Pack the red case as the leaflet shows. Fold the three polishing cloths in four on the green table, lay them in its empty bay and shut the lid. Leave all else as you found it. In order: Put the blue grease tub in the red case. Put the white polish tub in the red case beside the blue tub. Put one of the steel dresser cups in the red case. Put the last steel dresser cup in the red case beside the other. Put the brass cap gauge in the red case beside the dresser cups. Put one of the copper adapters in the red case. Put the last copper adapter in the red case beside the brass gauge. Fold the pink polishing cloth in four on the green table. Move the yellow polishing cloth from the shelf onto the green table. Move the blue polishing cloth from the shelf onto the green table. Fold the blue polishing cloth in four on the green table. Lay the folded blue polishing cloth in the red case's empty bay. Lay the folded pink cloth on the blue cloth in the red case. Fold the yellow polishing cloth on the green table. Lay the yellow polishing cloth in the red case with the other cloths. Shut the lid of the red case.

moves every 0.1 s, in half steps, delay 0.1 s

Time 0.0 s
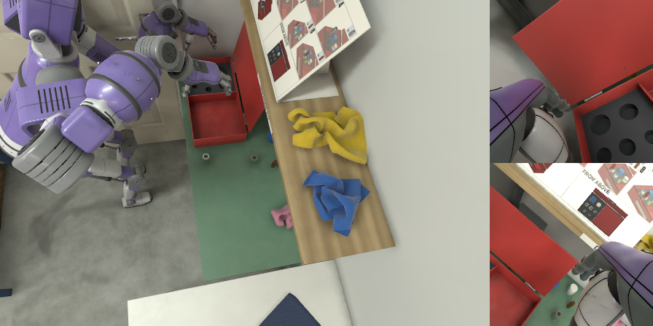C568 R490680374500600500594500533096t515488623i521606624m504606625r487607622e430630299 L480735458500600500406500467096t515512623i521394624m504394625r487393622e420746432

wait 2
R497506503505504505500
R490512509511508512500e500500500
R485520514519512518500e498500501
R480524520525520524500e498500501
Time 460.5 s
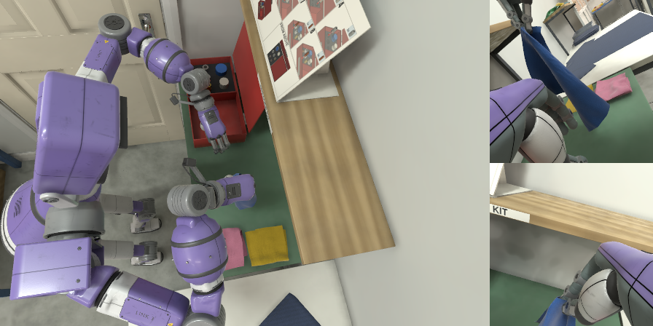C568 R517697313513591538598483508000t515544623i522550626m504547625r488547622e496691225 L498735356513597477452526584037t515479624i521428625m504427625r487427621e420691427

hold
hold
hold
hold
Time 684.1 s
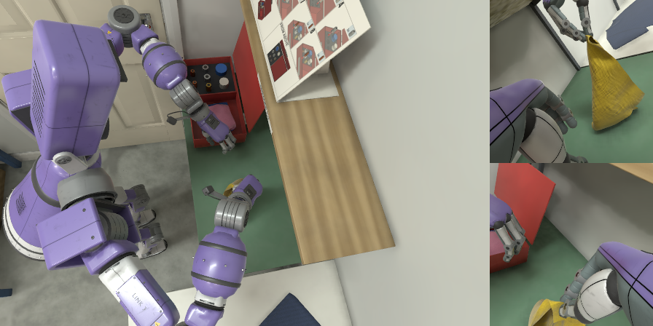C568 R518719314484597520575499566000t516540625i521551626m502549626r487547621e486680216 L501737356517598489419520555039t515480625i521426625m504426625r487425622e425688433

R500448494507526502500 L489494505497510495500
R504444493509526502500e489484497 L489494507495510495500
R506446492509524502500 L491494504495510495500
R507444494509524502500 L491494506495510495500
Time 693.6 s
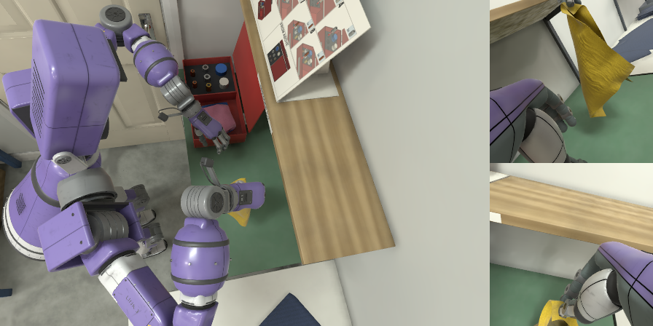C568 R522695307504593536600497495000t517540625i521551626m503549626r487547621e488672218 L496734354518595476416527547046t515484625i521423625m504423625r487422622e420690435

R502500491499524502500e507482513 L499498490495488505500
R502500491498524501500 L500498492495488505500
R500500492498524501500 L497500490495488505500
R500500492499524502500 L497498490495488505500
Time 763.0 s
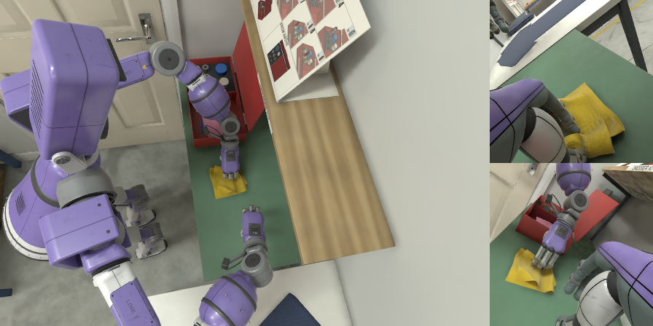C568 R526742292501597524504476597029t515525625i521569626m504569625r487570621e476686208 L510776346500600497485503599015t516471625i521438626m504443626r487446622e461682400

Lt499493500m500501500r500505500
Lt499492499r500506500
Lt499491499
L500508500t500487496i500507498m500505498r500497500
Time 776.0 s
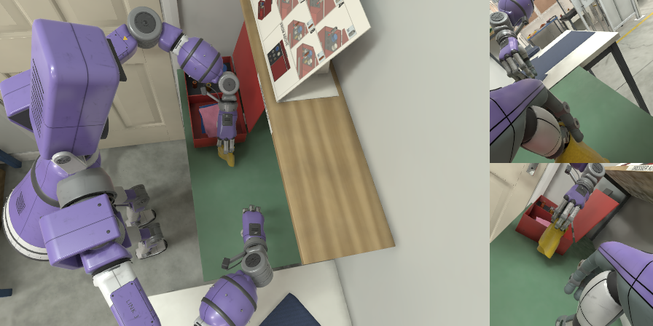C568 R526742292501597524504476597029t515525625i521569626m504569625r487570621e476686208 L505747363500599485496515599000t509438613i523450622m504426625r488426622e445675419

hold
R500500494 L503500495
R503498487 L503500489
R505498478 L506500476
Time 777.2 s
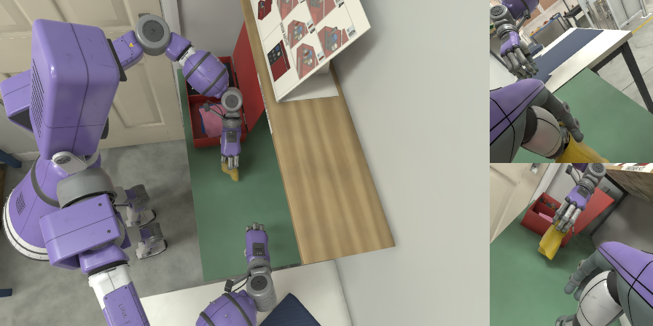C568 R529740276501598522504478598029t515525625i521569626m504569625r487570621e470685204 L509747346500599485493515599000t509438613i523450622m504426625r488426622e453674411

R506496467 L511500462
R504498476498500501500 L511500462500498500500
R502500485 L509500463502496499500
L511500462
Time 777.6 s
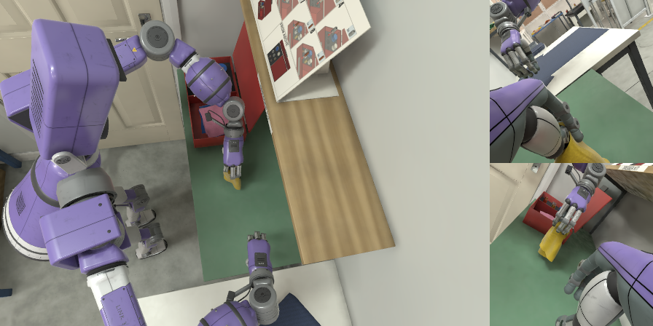C568 R530740270501598521504479598029t515525625i521569626m504569625r487570621e468684204 L512747337501599486491514599000t509438613i523450622m504426625r488426622e456674406

L510500460500498500500
L510500460
L509500463500498500500
L511500462
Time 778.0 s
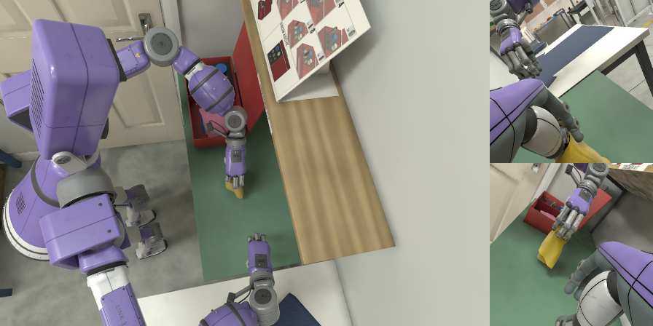C568 R530740270501598521504479598029t515525625i521569626m504569625r487570621e468684204 L514747329501599486490514598000t509438613i523450622m504426625r488426622e460673400

L511500462499496498500
L508500461
L509500463500498500500
L509502464500498500500
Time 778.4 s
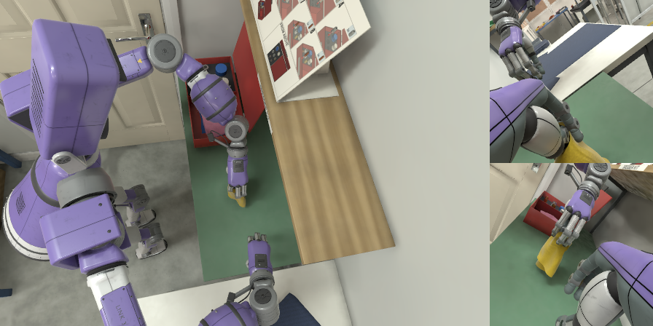C568 R530740270501598521504479598029t515525625i521569626m504569625r487570621e468684204 L516747320501599486488514598000t509438613i523450622m504426625r488426622e463673394

L509506471
L505514480496498499500
L503520489491498498500
L501524498489500499500
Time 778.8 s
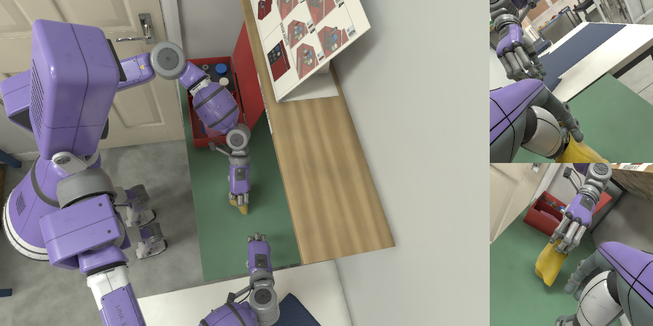C568 R530740270501598521504479598029t515525625i521569626m504569625r487570621e468684204 L517750316502598482487518597000t509438613i523450622m504426625r488426622e465677392

L499526502489500499500
L498524507491500498500
L499524511
L498522517498500499500
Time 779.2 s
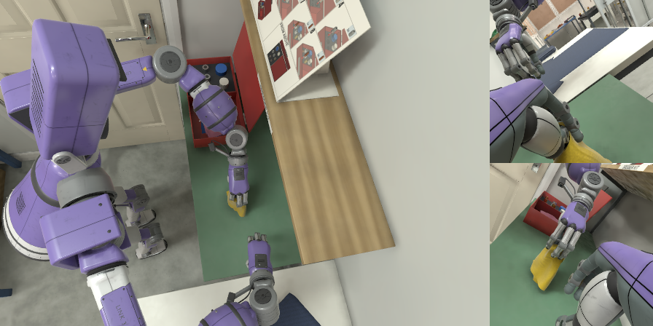C568 R530740270501598521504479598029t515525625i521569626m504569625r487570621e468684204 L517755317503597477488523596000t509438613i523450622m504426625r488426622e464684395

L495518522
L496518524
L496518526
L496518526
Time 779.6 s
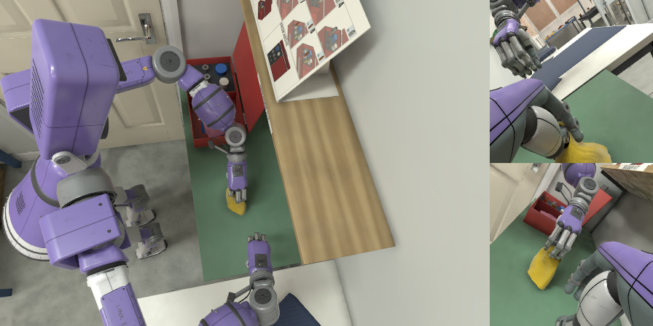C568 R530740270501598521504479598029t515525625i521569626m504569625r487570621e468684204 L516759322504597476488524596000t510438613i523450622m504426625r488426622e462687398

L494518526
L494518526
L494518526
L496516526501500502500
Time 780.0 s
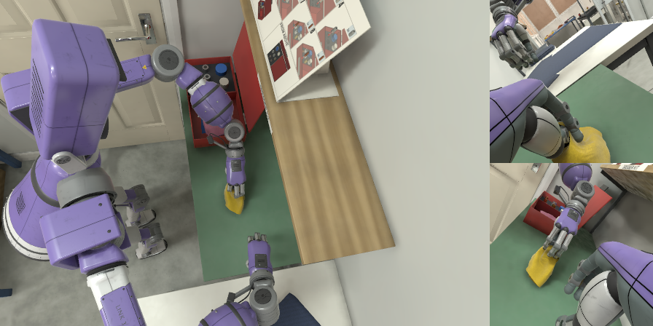C568 R530740270501598521504479598029t515525625i521569626m504569625r487570621e468684204 L515763328503597476488524596000t509438613i523451622m504425625r488426622e460690401

L496514526502500501500
L494514526504500501500
L494514524504500501500
L496514526504500501500
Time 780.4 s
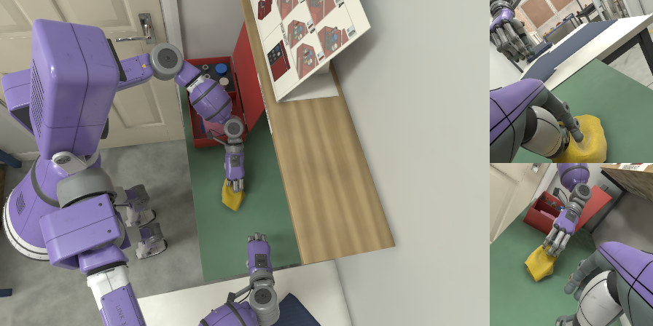C568 R530740270501598521504479598029t515525625i521569626m504569625r487570621e468684204 L514766334503598479488521597000t509438613i523451622m504425625r488426622e459691403

L497514528504500501500
L494514526504500501500
L494512524504500501500
L496508517504500501500
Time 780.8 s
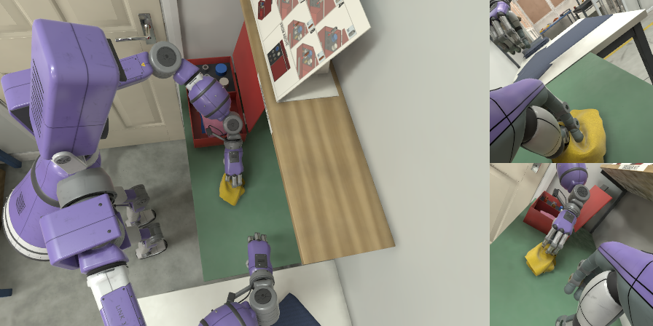C568 R530740270501598521504479598029t515525625i521569626m504569625r487570621e468684204 L513769339502598481487519597000t509438613i523451622m504425625r488426622e457691405

L499506511
hold
hold
hold
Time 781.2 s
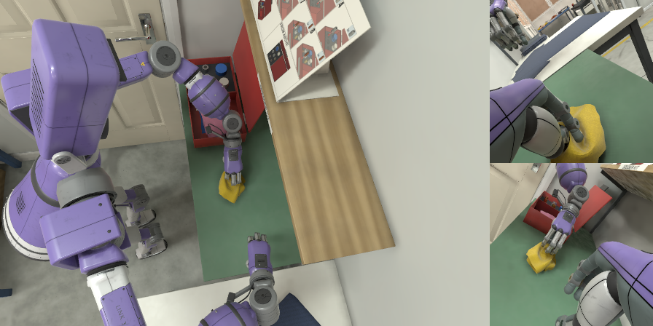C568 R530740270501598521504479598029t515525625i521569626m504569625r487570621e468684204 L513770341502598483487517598000t509438613i523451622m504425626r488426622e457691406

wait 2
Lt508530511i498482504m500511500r500508500
Lt510554511i497472504m500507500r500502500
Lt513566508i496465503m500500499r500496499
Lt507536501i496479499m500492499
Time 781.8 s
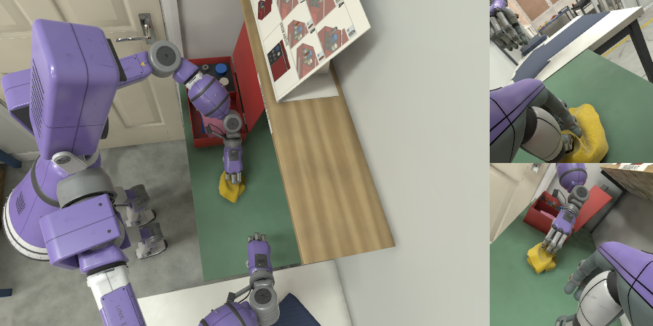C568 R530740270501598521504479598029t515525625i521569626m504569625r487570621e468684204 L513770341502598483487517598027t516474625i521430626m504433626r488429622e457691406

Lt498502499i500497499
Lt495496501i502503500m500502500r500500501
Lt497480500i502513500m500509499r500506500
Lt501465494i500521497m500515497r500508500
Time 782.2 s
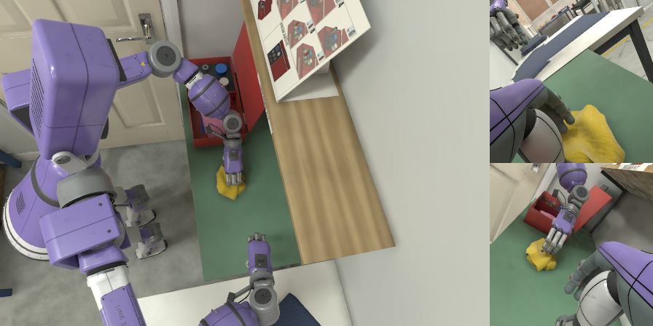C568 R530740270501598521504479598029t515525625i521569626m504569625r487570621e468684204 L513770341502598483487517598051t517491625i520421625m504428625r487424622e457691406

Lt502460489i500524494m500516496r500509500
Lt501476492i500517496m500514498r500511500
Lt499498499i500506499m500510500r500512500
Lt499507503i500502501m500506501r500510500
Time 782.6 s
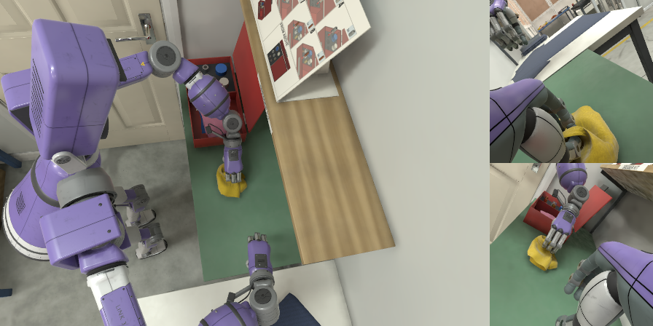C568 R530740270501598521504479598029t515525625i521569626m504569625r487570621e468684204 L513770341502598483487517598000t517458619i521442622m504445623r487437622e457691406

Lt498507503i500501502m500505501r500508500
Lt499507503i500499502r500506500
Lt499505502i500500501m500503501r500506500
Li500501501r500505500
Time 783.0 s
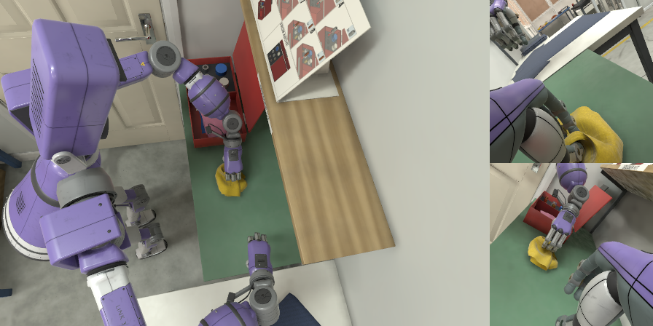C568 R530740270501598521504479598029t515525625i521569626m504569625r487570621e468684204 L513770341502598483487517598004t516466622i521443624m504450624r487448622e457691406

Lt499502501
Lm500501500r500502499
Lm500502500r500502500
hold
Lr500501500
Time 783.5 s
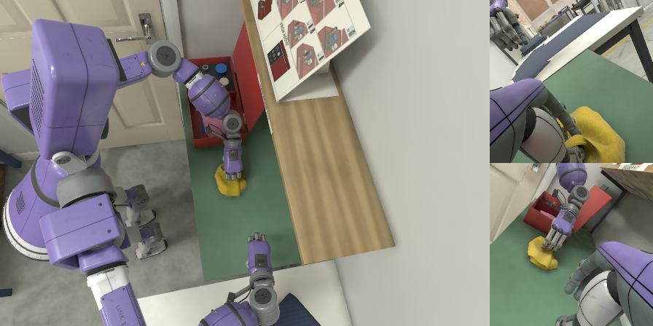C568 R530740270501598521504479598029t515525625i521569626m504569625r487570621e468684204 L513770341502598483487517598005t515469624i521445625m504454625r487453622e457691406

Li500501500
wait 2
L501494502
L499486502
L499472502500498500500
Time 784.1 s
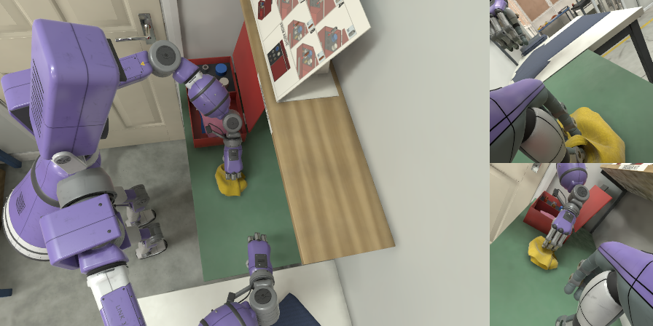C568 R530740270501598521504479598029t515525625i521569626m504569625r487570621e468684204 L513768341502598483487517598005t515469624i521445625m504454625r487453622e457690406

L499462504500496500500
L498458507500496500500
L496458509500494500500
L490460519500494500500
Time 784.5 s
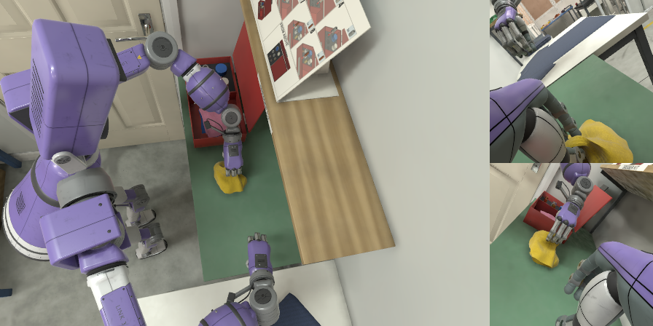C568 R530740270501598521504479598029t515525625i521569626m504569625r487570621e468684204 L512759343503598483483517597005t515469624i521445625m504454625r487453622e455683409

L485460529500492500500
L478462541500490500500
L475464548500490500500
L474466550500488500500
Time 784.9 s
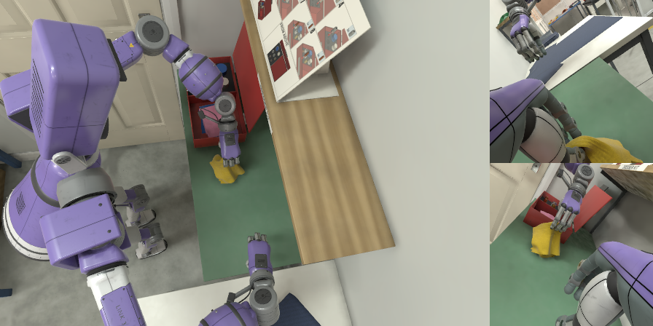C568 R530740270501598521504479598029t515525625i521569626m504569625r487570621e468684204 L508752350504598483477517596005t515469624i521445625m504454625r487453622e448676416

L472466553500488500500
L474466550500490500500
L477468545501490502500
L482476534501492502500t500500501i500493501m500487501r500482502
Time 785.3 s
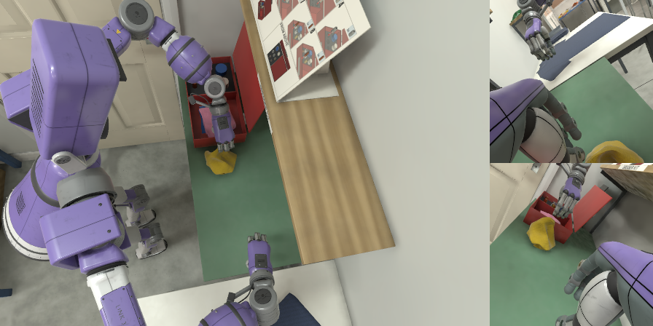C568 R530740270501598521504479598029t515525625i521569626m504569625r487570621e468684204 L503744361506599484469517594005t515469624i521445625m504454625r487453622e437669424

L489486521500496500500t500505500i500487500m500481501r500482500
L495494512500498500500t500511500i500483500m500478501r500478500
Lt500512500i500485500m500482500r501489499
Lm500488499r500489499
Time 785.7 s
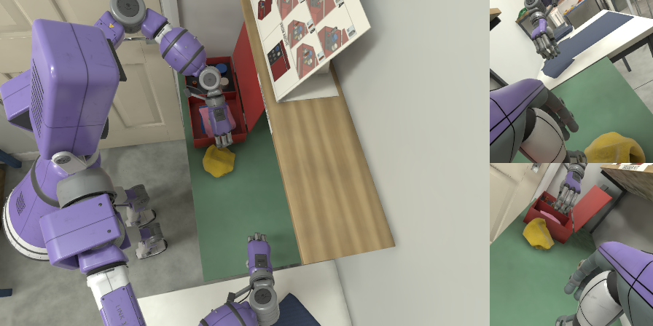C568 R530740270501598521504479598029t515525625i521569626m504569625r487570621e468684204 L501742364506598484467517593035t515478624i521427625m504430626r487430622e434668426

hold
Lt500502500m500498500
Lm500499500r500498500
L501504496500502500500t500502500i500499500m500498500r500498500
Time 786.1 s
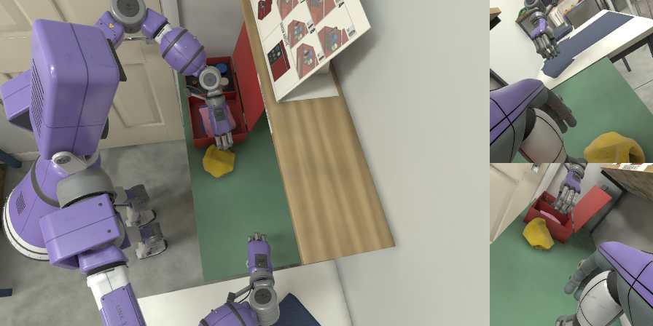C568 R530740270501598521504479598029t515525625i521569626m504569625r487570621e468684204 L501743364506599484467517593044t515482624i521424625m504424625r487423621e434668426

L499512490500506500500
L498522484502510501500i500499500
L498530478505514503500
L498534476506516500500
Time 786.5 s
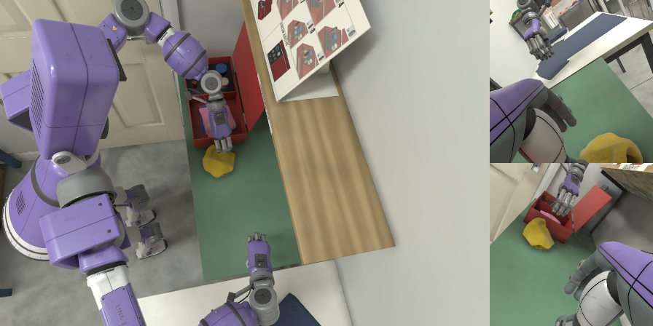C568 R530740270501598521504479598029t515525625i521569626m504569625r487570621e468684204 L501748361504599486475515596046t515484624i521423625m504422625r487422621e438670424

L497538474504516501500e533508477
L498536476504514501500e533514477
L498534478504512501500
L497532482504510501500
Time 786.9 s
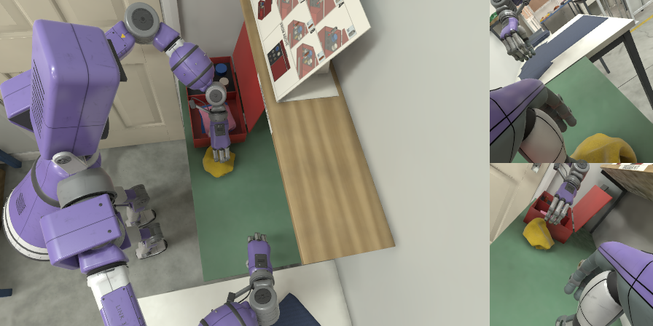C568 R530740270501598521504479598029t515525625i521569626m504569625r487570621e468685204 L500755355502599489485512598046t515484624i521423625m504422625r487422621e444673419

L499530490502506501500
L500530494
L499528496
L499526498
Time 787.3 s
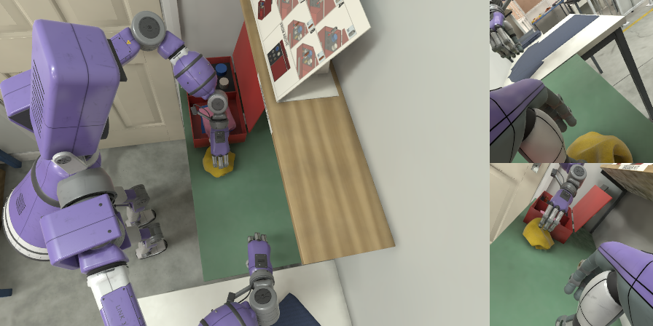C568 R530740270501598521504479598029t515525625i521569626m504569625r487570621e468685204 L500761354501599489487511599046t515484624i521423625m504422625r487422621e447677417

L500528500
L500526500
L499524498
L501516498
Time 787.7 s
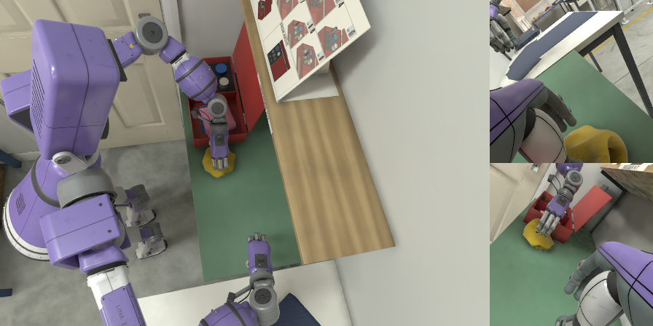C568 R530740270501598521504479598029t515525625i521569626m504569625r487570621e468685204 L500766354501599489486511598046t515484624i521423625m504422625r487422621e448681417

L499512498
hold
L500502500
hold
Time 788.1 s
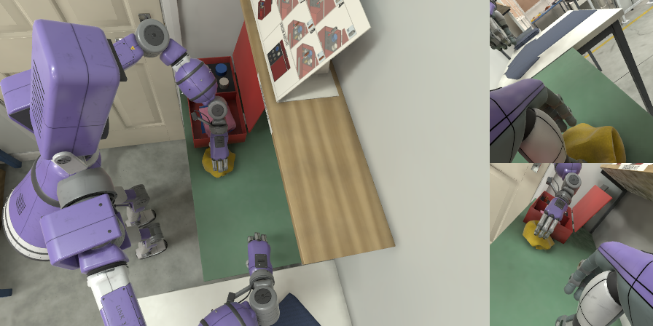C568 R530740270501598521504479598029t515525625i521569626m504569625r487570621e468685204 L500768354501599489486511598046t515484624i521423625m504422625r487422621e448682417

hold
L500502500t500497500i500503500m500502500r500502500
Lt500495500i500505500m500504500r500505500
L500506500i500505500m500504500
L499508498t500496500i500505500m500504500r500504500
L499508498500502500500t500496500i500505500m500504500r500504500
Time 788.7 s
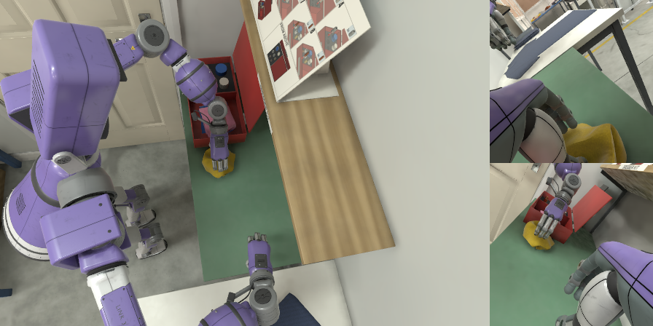C568 R530740270501598521504479598029t515525625i521569626m504569625r487570621e468685204 L500769354501599489486511598036t515479624i521428625m504427625r487427621e449683416

L500508500i500505500m500504500r500504500
L500506500t500496500i500505500m500504500r500504500
L500504500t500496500i500505500m500504500r500504500
Lt500496500i500505500m500504500r500504500
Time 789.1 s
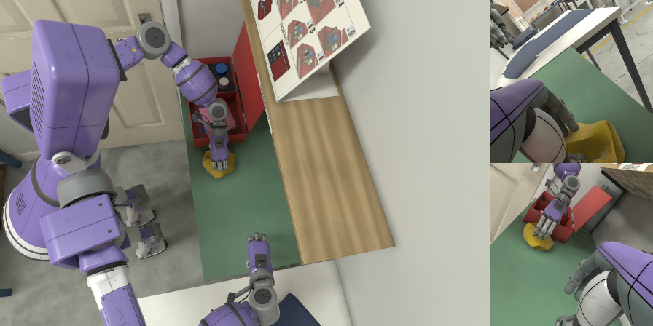C568 R530740270501598521504479598029t515525625i521569626m504569625r487570621e468685204 L500770354501599489487511599028t515475624i521434625m504431625r487432621e449684416

Lt500496500i500505500m500504500r500504500
Lt500496500i500505500m500504500r500504500
Lt500495500i500505500m500504500r500504500
Lt500496500i500505500m500504500r500504500
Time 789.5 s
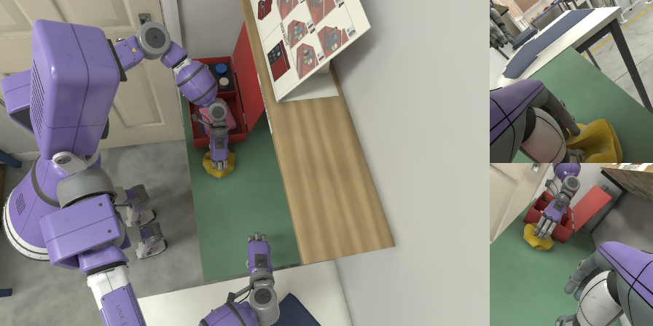C568 R530740270501598521504479598029t515525625i521569626m504569625r487570621e468685204 L500770354501599489487511599016t515470624i521441626m504437625r487437621e449684416

Lt500495500i500506500m500504500r500504500
Lt500495500i500506500m500505500r500504500
Lt500495500i500506500m500505500r500504500
Lt500495500i500506499m500505500r500505500
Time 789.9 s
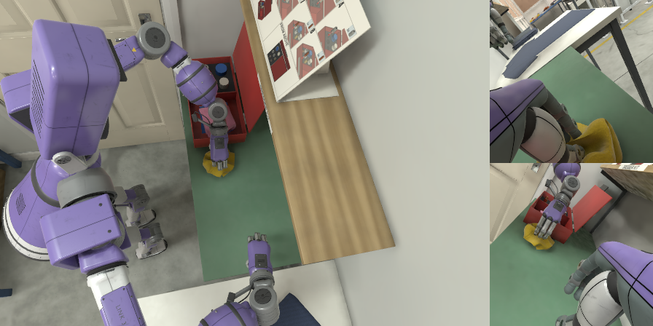C568 R530740270501598521504479598029t515525625i521569626m504569625r487570621e468685204 L500770354501599489487511599006t515465625i521447626m504441625r487442621e449684416

Lt500495500i500506498m500505500r500505500
Lt500494499m500505500r500505500
Lm500505500r500505500
Lt500496499i500501500m500506500r500505500
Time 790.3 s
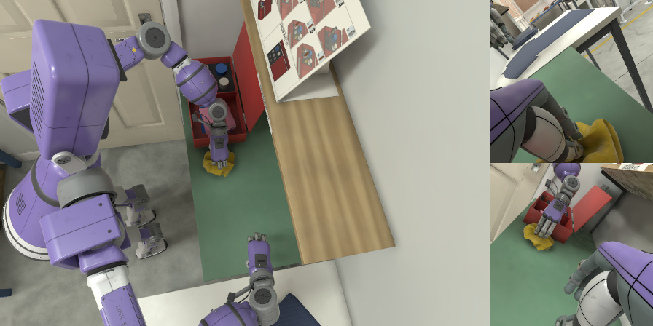C568 R530740270501598521504479598029t515525625i521569626m504569625r487570621e468685204 L500770354501599489487511599001t515464625i521449626m504446626r487448622e449684416

Lm500507499r500505500
Lt501481494i499510496m501505497
Lt504466485i498519491m501508494
Lt506455475i497526487m502512492
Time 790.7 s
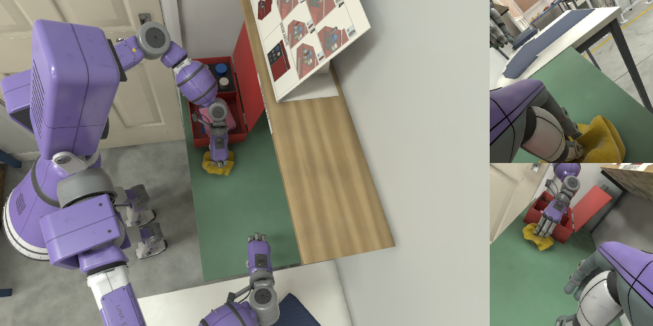C568 R530740270501598521504479598029t515525625i521569626m504569625r487570621e468685204 L500770354501599489487511599000t515463625i522449626m504449626r487453622e449684416

hold
hold
Li497527486
hold
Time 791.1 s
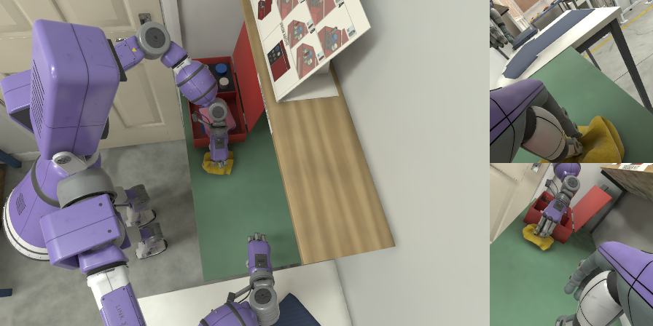C568 R530740270501598521504479598029t515525625i521569626m504569625r487570621e468685204 L500770354501599489487511599000t515461625i521448626m501449625r487453622e449684416

L501498498
L501492498t505458476
L501484498499498498500
L503476495
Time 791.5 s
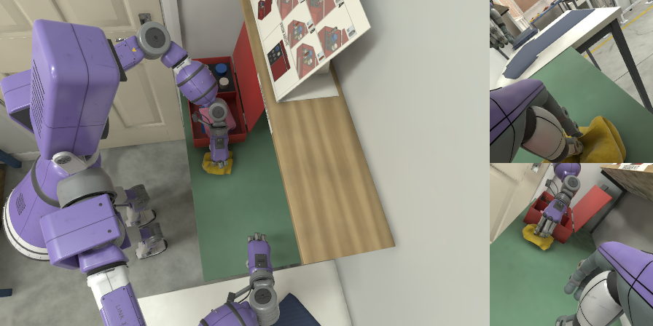C568 R530740270501598521504479598029t515525625i521569626m504569625r487570621e468685204 L500769353502599489487511599000t516460625i522447626m501449625r487453622e449683416

L502472493500498500500
L502468493500498500500
L502468493
L502468493498498501500
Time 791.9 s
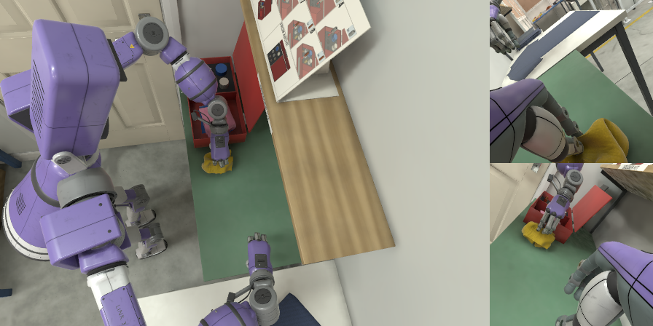C568 R530740270501598521504479598029t515525625i521569626m504569625r487570621e468685204 L501762352502599489485511598000t516460625i522447626m501449625r487453622e448678416

L502470493498498501500
L504470493
L502476493500498500500
L501484496
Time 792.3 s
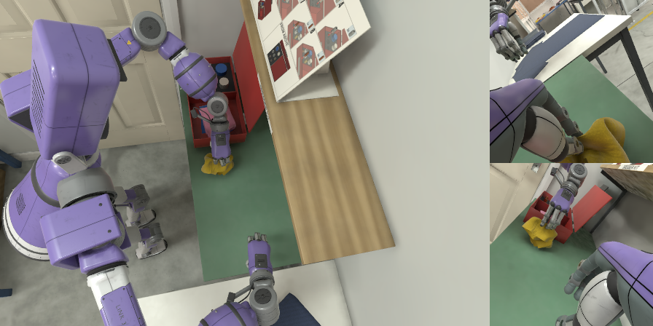C568 R530740270501598521504479598029t515525625i521569626m504569625r487570621e468685204 L502756350502599489484512598000t516460625i522447626m501449625r487453622e448674416

L502492499
hold
hold
L500500500
